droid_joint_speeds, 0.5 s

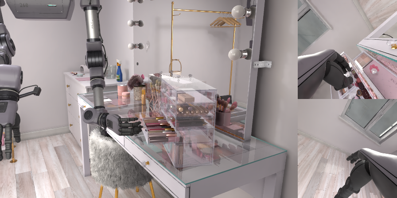R joints 30 -15 50 158 46 -166, 622 3 983, 0 0 -100, 100 0 0, 96, tips 15 -12 123, 26 105 124, 5 106 125, -16 106 122, -40 102 103. L joints -2 3 38 -118 -64 56, 362 416 924, 0 100 0, -100 0 10, 16, tips 15 -32 124, 22 -62 125, 5 -64 126, -12 -58 122, -30 -58 109. Torso joints 789. Base. Camera 1385 289 1303, -96 16 -24, 17 99 0

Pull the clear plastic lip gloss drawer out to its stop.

[0.00, 0.00, 0.00, 0.00, 0.00, 0.00, 0.00, 0.000, 0.000, 0.000, 0.000, 0.000, 0.000, 0.000, 0.000, 0.000, 0.000, 0.000, 0.000, 0.000, 0.000, 0.000, 0.01, -0.04, -0.01, -0.02, -0.02, -0.01, 0.99, 0.000, 0.000, 0.000, 0.000, 0.000, 0.000, 0.000, 0.000, 0.000, 0.000, 0.000, 0.000, 0.000, 0.000, 0.000, 0.000, 0.000, 0.000, 0.000]
